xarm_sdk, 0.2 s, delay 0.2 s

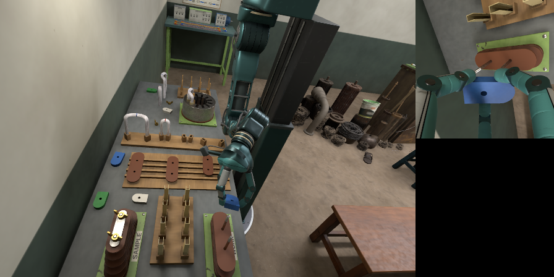R 144 469 205, 9 54 -84, -64 -61 -46, 42, tips 0 -23 152, 21 12 153, -36 21 154. Base. Camera 284 804 699, -12 -76 -64, -99 2 16
arm.set_servo_cartesian([143.7, 468.6, 204.6, -151.2, 17.0, -37.4])
arm.set_gripper_position(244)
arm.move_thumb(0.0, -23.2, 152.3)
arm.move_index(20.6, 11.9, 152.9)
arm.move_middle(-35.9, 20.8, 153.6)
base.move(0.0, 0.0, 0.0)

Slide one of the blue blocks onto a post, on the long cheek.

arm.set_servo_cartesian([142.9, 470.5, 199.7, -154.0, 15.3, -36.9])
arm.set_gripper_position(159)
arm.move_thumb(0.0, -20.7, 151.5)
arm.move_index(19.7, 10.9, 152.6)
arm.move_middle(-29.7, 17.2, 152.8)
